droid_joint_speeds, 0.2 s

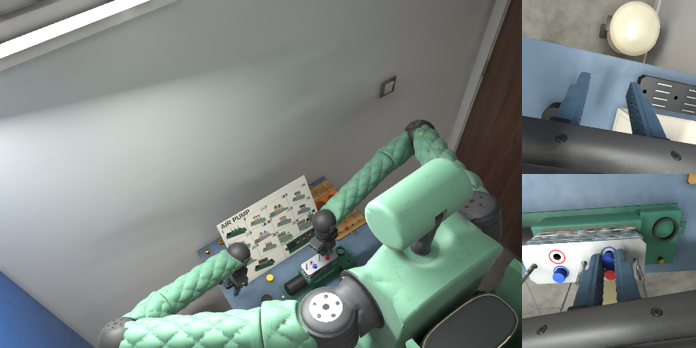R joints 68 35 -105 130 -122 82 89, 455 -35 136, -1 0 -100, 17 -99 0, 13. L joints 78 60 -115 125 -123 81 -16, 535 339 124, 0 27 -96, 100 0 0, 42. Torso joints 897. Base. Camera -205 496 1636, 58 -28 -76, -53 -84 -10

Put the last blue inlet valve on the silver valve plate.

[0.01, -0.02, -0.07, -0.03, -0.03, -0.06, 0.02, 0.92, 0.00, 0.00, 0.00, 0.00, 0.00, 0.00, 0.00, 0.62, 0.003, 0.000, 0.000, 0.00]
